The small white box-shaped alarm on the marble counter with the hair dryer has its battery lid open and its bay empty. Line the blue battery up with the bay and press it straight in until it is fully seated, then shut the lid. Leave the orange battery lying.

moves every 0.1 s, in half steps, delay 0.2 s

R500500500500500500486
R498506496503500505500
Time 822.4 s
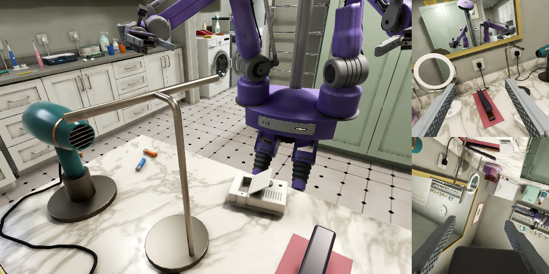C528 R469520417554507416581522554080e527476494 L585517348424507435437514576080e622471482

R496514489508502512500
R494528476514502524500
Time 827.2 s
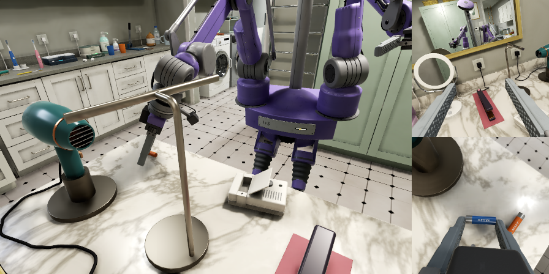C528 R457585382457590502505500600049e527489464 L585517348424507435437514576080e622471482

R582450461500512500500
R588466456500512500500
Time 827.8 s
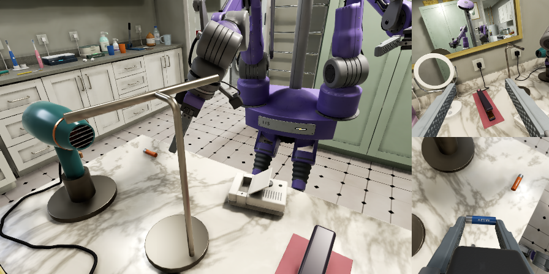C528 R483571369457590508518500598049e535488462 L585517348424507435437514576080e622471482

R597506456500514500500
R597512456500512500500
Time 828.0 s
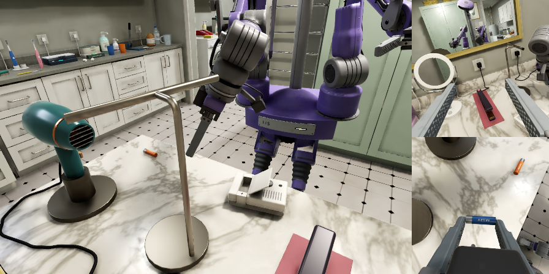C528 R494571364457590510523500597049e538490458 L585517348424507435437514576080e622471482

R591518456500510500500
R580520460500510500500
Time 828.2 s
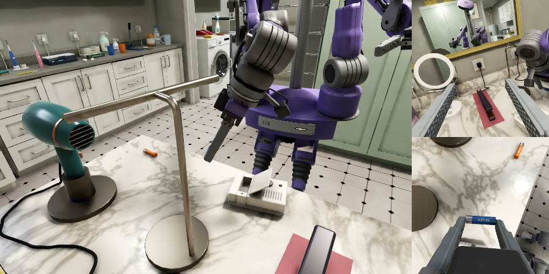C528 R504572359458590513528500596049e541493454 L585517348424507435437514576080e622471482

R560520472498508499500
R537516484498506499500
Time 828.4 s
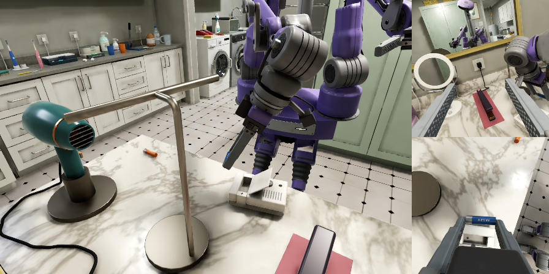C528 R514574354458590514532500595049e544497449 L585517348424507435437514576080e622471482

R516508493
hold
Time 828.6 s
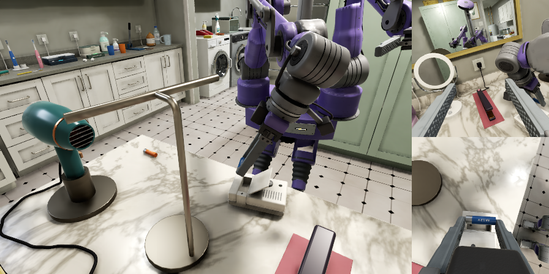C528 R520576352459590515535500594049e546501445 L585517348424507435437514576080e622471482

R500500500
hold
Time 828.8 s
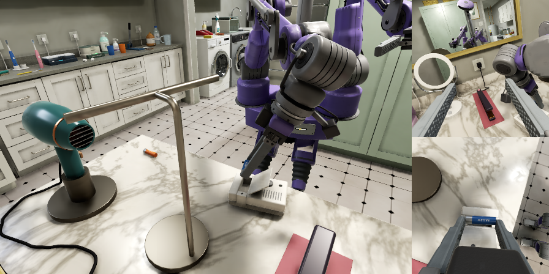C528 R521576351459590515535500593049e547502444 L585517348424507435437514576080e622471482

R500502500
R500510500
R498518499
R497528500
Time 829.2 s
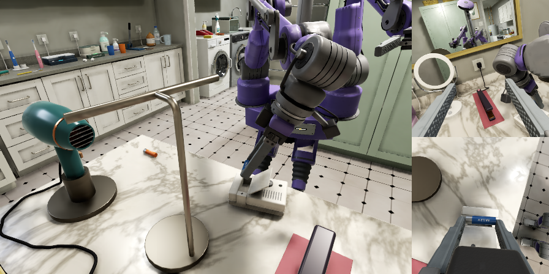C528 R521576351459590515535500594049e547502444 L585517348424507435437514576080e622471482

R499534502
R500530500
